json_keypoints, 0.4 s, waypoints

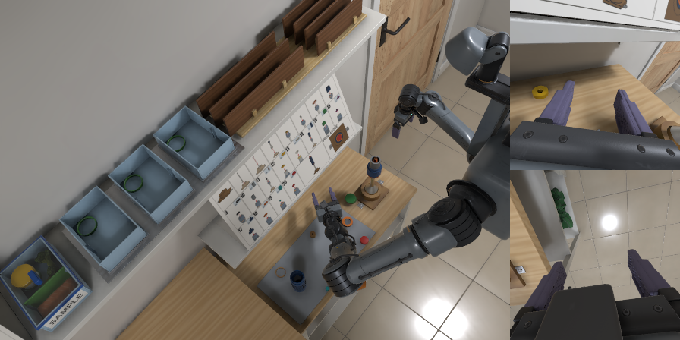R 451 -268 123, 0 0 -100, 0 -100 0, 94. L 515 202 134, 77 -57 -29, -58 -81 5, 60. Base. Camera -17 803 1694, 45 -28 -85, -72 -67 -16
{"right": {"points": [450.9, -267.9, 243.0, 451.0, -211.0, 123.0, 451.0, -325.0, 123.0]}, "left": {"points": [422.1, 269.6, 168.2, 491.5, 169.0, 135.7, 537.8, 234.1, 131.4]}, "base": [0.0, 0.0, 0.000]}

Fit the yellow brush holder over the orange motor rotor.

{"left": {"points": [489.8, 295.3, 86.7, 584.6, 228.4, 36.2, 605.3, 305.7, 36.1]}}
